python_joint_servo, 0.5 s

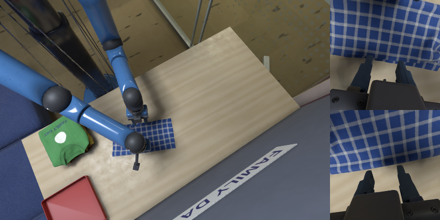R joints -30 43 42 -1 -83 -125, 593 73 78, 2 0 -100, 42 91 1, 46. L joints -10 -1 106 3 -92 -15, 473 133 83, 22 -10 -97, -42 -91 0, 46. Torso joints 747. Base. Camera 721 128 993, -25 15 -96, 54 84 0
right.servo_j([-0.518, 0.744, 0.726, -0.013, -1.455, -2.183])
right.gripper.move(0.046)
left.servo_j([-0.174, -0.009, 1.856, 0.061, -1.612, -0.254])
left.gripper.move(0.046)
torso.move(0.747)
base.move(0.000, 0.000, 0.000)

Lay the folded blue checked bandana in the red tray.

right.servo_j([-0.517, 0.734, 0.770, -0.013, -1.488, -2.184])
left.servo_j([-0.176, -0.006, 1.875, 0.060, -1.633, -0.251])
torso.move(0.696)
